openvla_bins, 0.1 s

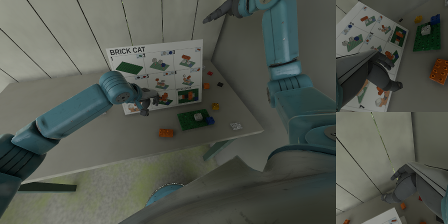R 168 -393 472, -80 7 60, 39 -70 60, 34, tips 15 13 125, 15 80 125, 6 44 75. L -75 -17 511, -1 59 81, -50 70 -51, 53, tips 15 -13 125, 21 -81 125, 4 -80 125. Base. Camera 486, 0 -58 -81

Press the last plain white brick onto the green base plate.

138 114 137 127 134 131 91 128 128 128 128 128 128 128 128 128 128 128 128 128 128 128 140 128 128 128 128 128 128 128 128 128 128 128 128
